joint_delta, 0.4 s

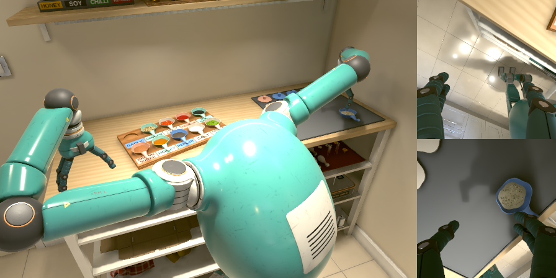R joints 93 142 -104 68 -54 79 -73, 109 -773 944, 2 1 -100, -97 -25 -3, 97, tips 0 -58 146, 12 56 147, -12 57 147. L joints 120 115 -62 127 -57 106 -45, 323 359 1056, 1 0 -100, 0 -100 0, 126, tips 0 75 145, 12 -74 147, -12 -74 147. Torso joints 391. Base. Camera -373 512 1578, 62 -56 -56, -69 -72 -4

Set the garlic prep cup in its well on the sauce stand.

R589424354270548532353501t500499500i500500500m500500500 B500500500
